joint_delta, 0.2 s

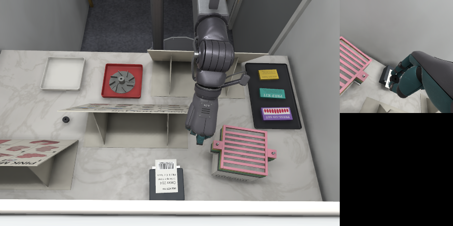R joints 3 100 196 -5 -63 7, 826 -45 278, 0 -1 -100, 99 -17 0, 17, tips 15 30 122, 24 61 123, 6 65 122, -8 29 64, -17 31 56. Torso joints 704. Base. Camera 1035 -163 902, -40 4 -92, 4 100 3

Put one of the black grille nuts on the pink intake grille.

R466476501484522527485t502513496i500495499m501492497r500500499l501500501
